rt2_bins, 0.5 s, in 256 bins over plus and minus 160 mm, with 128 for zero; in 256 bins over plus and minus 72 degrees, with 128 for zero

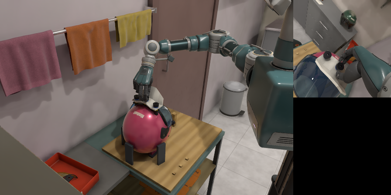R 485 -300 1096, 0 0 -100, 21 98 0, 32, tips 14 24 124, 24 70 126, 6 70 126, -10 40 66, -21 39 60. Base. Camera 330 646 1639, 14 -86 -50, -99 -16 0

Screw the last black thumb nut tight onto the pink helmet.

0 130 128 127 127 128 232 172 128 128 128 128 128 128 128 128 128 128 128 128 128 128 128 128 128 128
